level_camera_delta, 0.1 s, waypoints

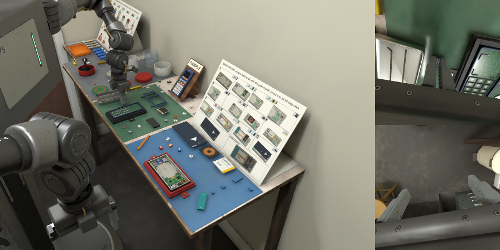R -217 619 414, 0 100 0, 81 0 59, 110. L -297 781 1240, 0 100 0, 51 0 -86, 6. Base. Camera 797, 0 60 80, 100 0 0

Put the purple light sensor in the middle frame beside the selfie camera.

R500500500500499500500 L501482500500500500499 B500500500
